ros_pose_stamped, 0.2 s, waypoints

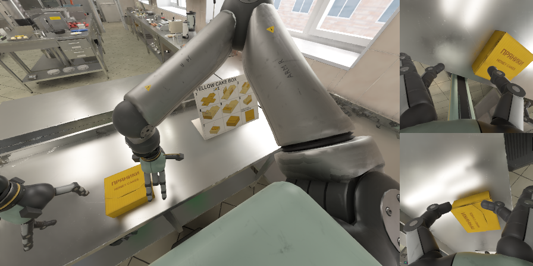R 413 -16 132, 18 1 -98, -92 36 -16, 52, tips 0 -36 131, 23 101 130, 0 34 133, -23 103 129. L 420 277 136, 6 -13 -99, 41 -90 14, 84, tips 0 51 145, 23 -101 131, 0 -50 147, -23 -103 129. Base. Camera 124 -36 605, 59 -32 -74, -48 -88 0
right_pose: {position: {x: 0.4132, y: -0.0161, z: 0.1317}, orientation: {x: -0.564, y: 0.821, z: -0.048, w: 0.075}}
right_gripper: {position: 0.0517}
right_thumb: {thumb_x: 0.0000, thumb_y: -0.0357, thumb_z: 0.1315}
right_index: {index_x: 0.0230, index_y: 0.1014, index_z: 0.1303}
right_middle: {middle_x: 0.0000, middle_y: 0.0336, middle_z: 0.1330}
right_ring: {ring_x: -0.0230, ring_y: 0.1026, ring_z: 0.1291}
left_pose: {position: {x: 0.4204, y: 0.2772, z: 0.1356}, orientation: {x: 0.975, y: 0.211, z: 0.014, w: 0.068}}
left_gripper: {position: 0.0841}
left_thumb: {thumb_x: 0.0000, thumb_y: 0.0515, thumb_z: 0.1452}
left_index: {index_x: 0.0230, index_y: -0.1007, index_z: 0.1310}
left_middle: {middle_x: 0.0000, middle_y: -0.0503, middle_z: 0.1465}
left_ring: {ring_x: -0.0230, ring_y: -0.1027, ring_z: 0.1289}
base: {forward: 0.0000, left: 0.0000, turn_left: 0.000}

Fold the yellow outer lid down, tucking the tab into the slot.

finished: true
